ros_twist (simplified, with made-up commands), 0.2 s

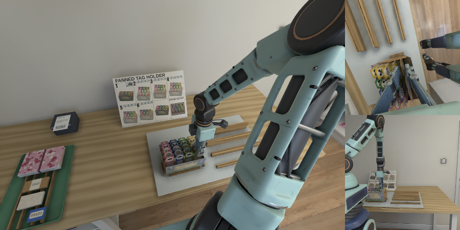R 366 -108 149, -4 0 -100, -100 0 4, 20. Base. Head -15 45. Camera -2 114 784, 68 -18 -71, -26 -97 0

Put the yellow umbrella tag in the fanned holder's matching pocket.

twist: {linear: {x: 0.006, y: -0.001, z: 0.110}, angular: {x: 0.00, y: 0.00, z: 0.00}}
gripper: {position: 0.060}
cmd_vel: {linear: {x: 0.000, y: 0.000}, angular: {z: 0.00}}
head: {pan: 0.00, tilt: 0.00}
